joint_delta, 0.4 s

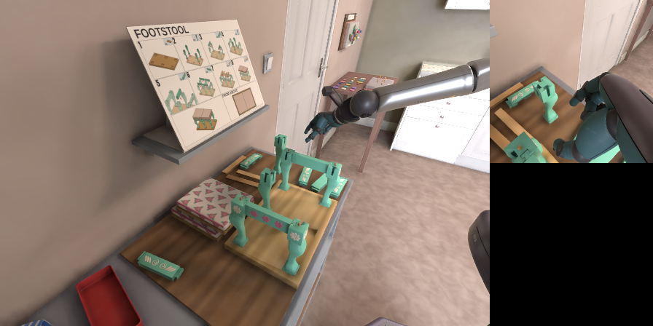R joints 82 60 69 97 69 -42 -56, 577 -356 253, 54 15 -83, 23 -97 -2, 35, tips 15 13 124, 15 81 126, 6 44 74, -10 40 66, -21 39 60. Torso joints 742. Base. Camera 506 487 659, 30 -78 -55, -93 -36 1

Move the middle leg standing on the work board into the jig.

R521572477472247640527499t500500500i500500500m500500500r500500500l500500500
